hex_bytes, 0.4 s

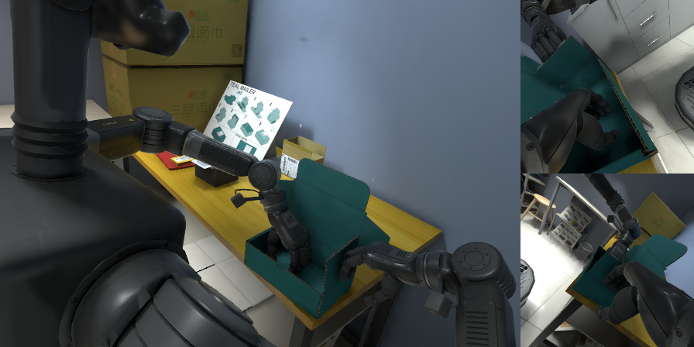R 239 462 483, -25 94 24, -67 -35 66, 43, tips 15 18 125, 21 76 125, 4 76 125, -12 77 121, -28 79 110. L 104 531 611, -2 100 2, -72 -3 70, 35, tips 15 -22 124, 21 -72 125, 4 -72 125, -13 -72 122, -27 -74 109. Base. Camera 549, 4 43 90, 100 -10 0

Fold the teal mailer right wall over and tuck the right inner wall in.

8048AB8A08EB8058048A3800800800800800800800800800800800800800800800800800800800800800908800800800800800800800800800800800800800800800800800800
